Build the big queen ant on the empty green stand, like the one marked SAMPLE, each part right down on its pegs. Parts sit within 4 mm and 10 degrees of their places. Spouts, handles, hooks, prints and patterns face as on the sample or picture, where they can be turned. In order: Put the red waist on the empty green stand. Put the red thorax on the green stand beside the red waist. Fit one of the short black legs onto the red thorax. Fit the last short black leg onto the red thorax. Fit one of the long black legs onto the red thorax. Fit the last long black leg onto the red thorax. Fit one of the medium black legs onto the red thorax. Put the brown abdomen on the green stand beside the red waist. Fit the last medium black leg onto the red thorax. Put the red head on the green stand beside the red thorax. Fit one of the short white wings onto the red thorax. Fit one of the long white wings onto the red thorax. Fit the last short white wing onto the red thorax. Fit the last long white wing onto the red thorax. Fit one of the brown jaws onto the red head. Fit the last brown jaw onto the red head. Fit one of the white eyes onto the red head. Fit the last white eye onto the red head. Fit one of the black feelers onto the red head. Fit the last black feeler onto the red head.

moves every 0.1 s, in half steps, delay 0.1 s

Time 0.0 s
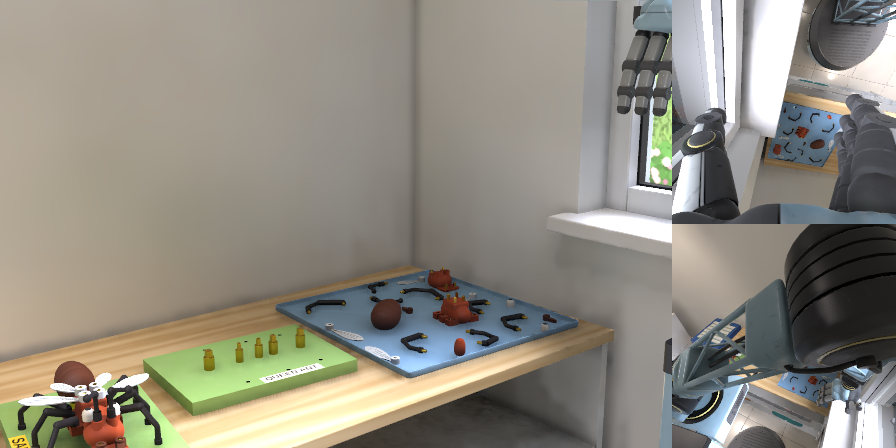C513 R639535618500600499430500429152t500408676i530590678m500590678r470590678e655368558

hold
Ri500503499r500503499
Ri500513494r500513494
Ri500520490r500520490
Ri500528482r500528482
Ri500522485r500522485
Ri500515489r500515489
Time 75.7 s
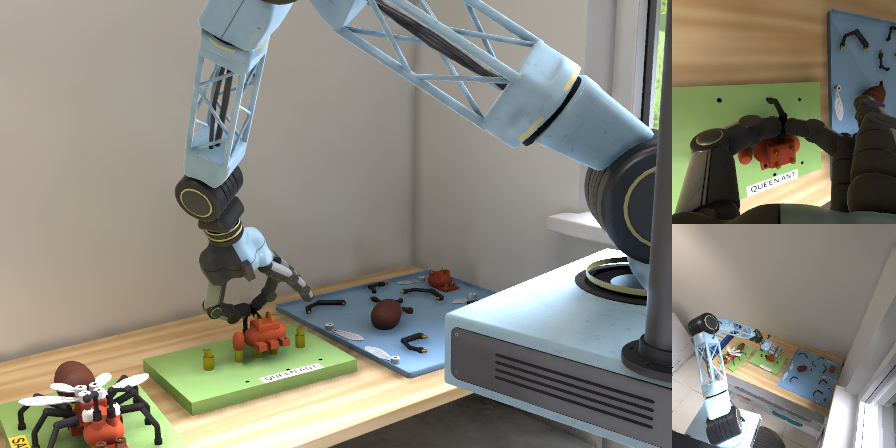C513 R462623611516588545584464540004t500485658i530599675m500511660r470594676e488478509

R500506503495498506500
R501508502
R500510500
R501508502
R501506502
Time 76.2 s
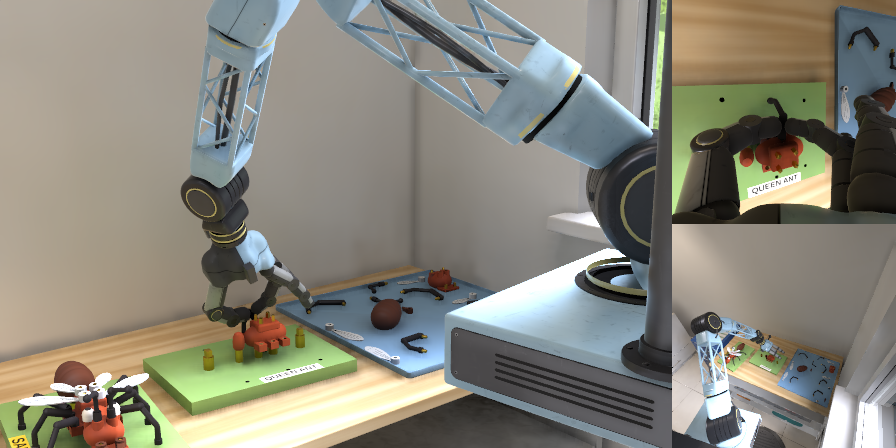C513 R462625611512590543585468542003t500485658i530599675m500511660r470594676e490476513

R500504500
hold
hold
R500498500t500505497i500500499m500493496
R500496500m500492496
R501492502i500499500
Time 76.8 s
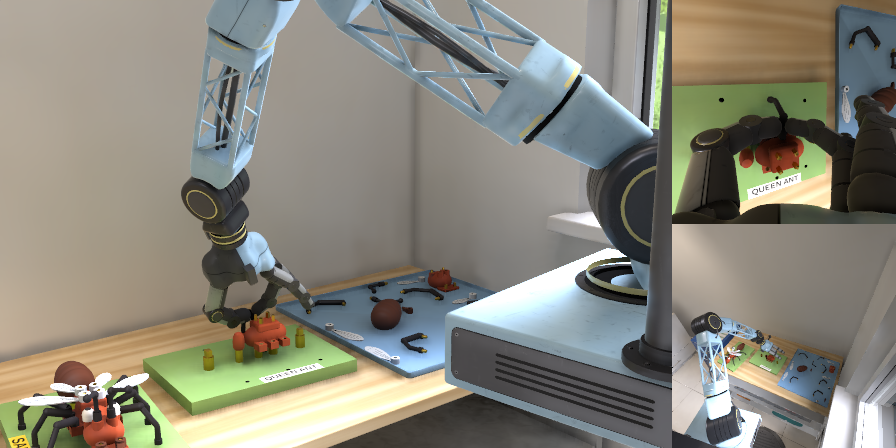C513 R462625611512590543585468542003t500485658i530599675m500511660r470594676e489477513

R501490502i500496501
R500492500501502494500i500496502
R497492500503504488500
R496494498503504488500
R496496498503504490500
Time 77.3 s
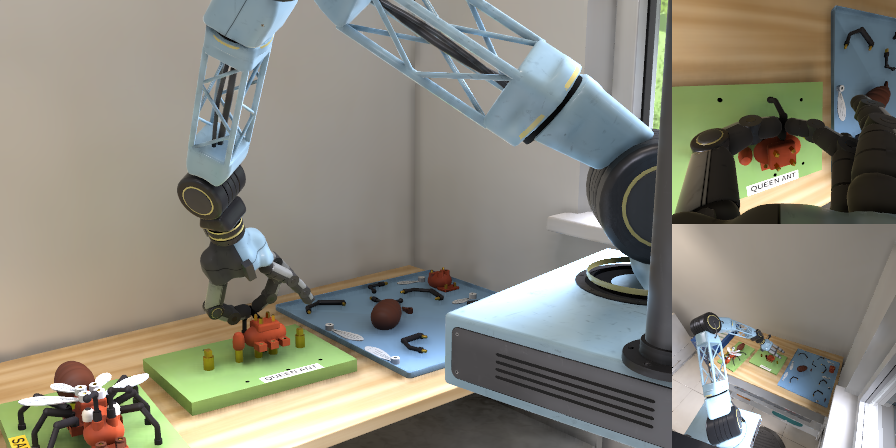C513 R462623611516589543584465541003t500485658i530595676m500511660r470594676e488478511

R501500502502504493500
R497500500
hold
hold
hold
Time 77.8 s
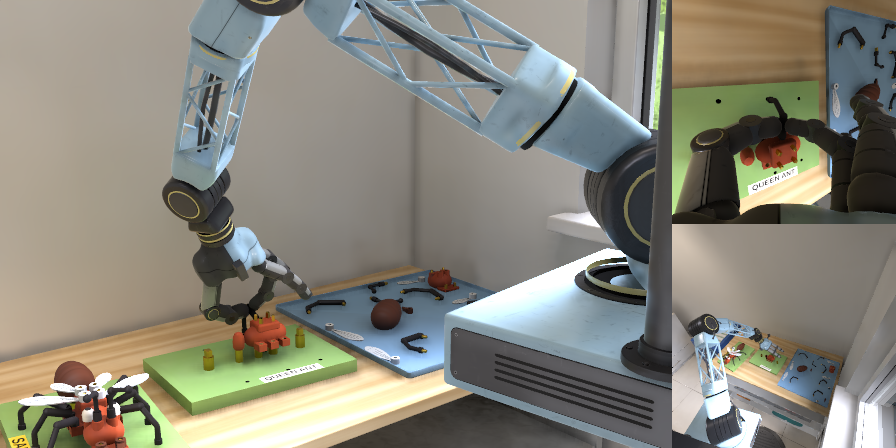C513 R461623611522587544583460538003t500485658i530595676m500511660r470594676e486481509

hold
hold
R503502500500500503500
R501506502
R501508502
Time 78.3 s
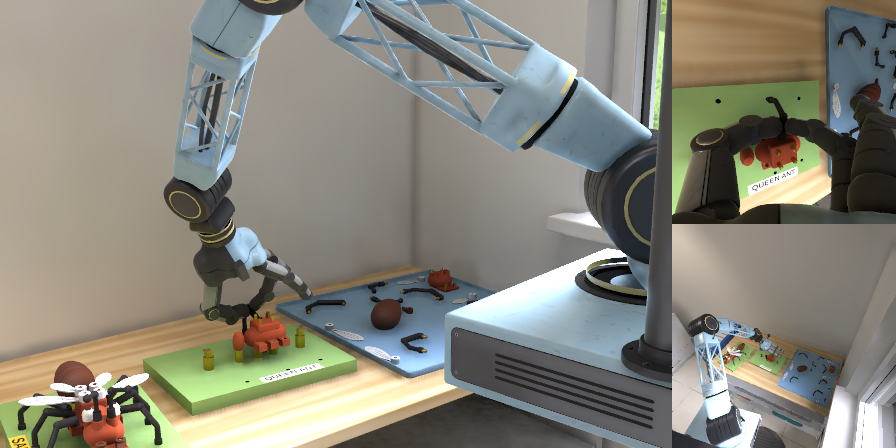C513 R462623611521587544584461538003t500485658i530595676m500511660r470594676e486480509

R500510500
R499510498
R500508500
R500506500
hold
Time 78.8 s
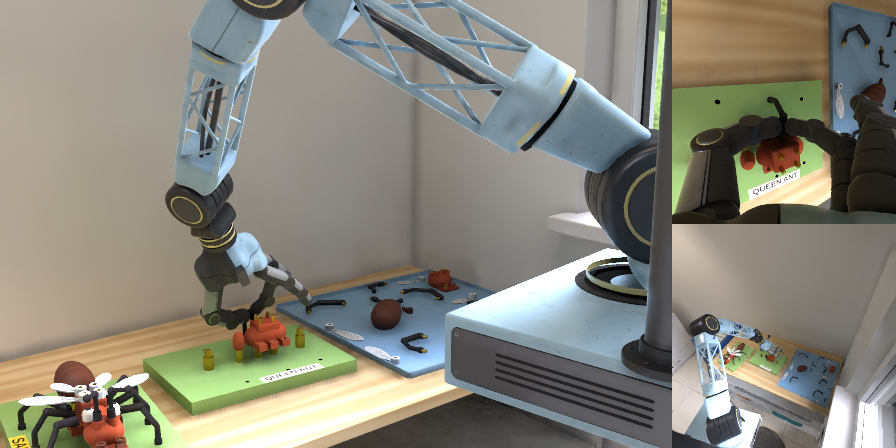C513 R462625611521587544584461538003t500485658i530595676m500511660r470594676e485482509

hold
R500502500
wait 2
Rt500506496m500490494
R502502499500500503500t500507496m500489494
R502506499
R502508499502500503500
